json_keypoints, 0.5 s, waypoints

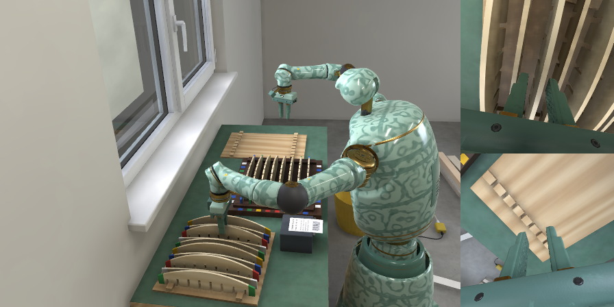R 589 -347 181, 0 0 -100, 98 -18 0, 25. L 526 454 79, -1 1 -100, -21 98 1, 25. Base. Camera -97 1543 1001, 42 -79 -45, -90 -44 -6
{"right": {"points": [589.5, -347.1, 301.2, 567.0, -342.6, 181.3, 611.1, -350.8, 181.1]}, "left": {"points": [527.8, 452.7, 199.4, 521.5, 476.1, 79.8, 530.8, 432.2, 79.1]}, "base": [0.0, 0.0, 0.000]}

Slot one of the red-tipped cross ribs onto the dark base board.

{"right": {"points": [589.6, -347.4, 300.8, 566.9, -342.7, 181.0, 611.0, -351.0, 180.7]}, "left": {"points": [527.6, 452.8, 197.0, 524.0, 463.9, 77.1, 528.2, 444.3, 76.9]}, "base": [0.0, 0.1, 0.000]}
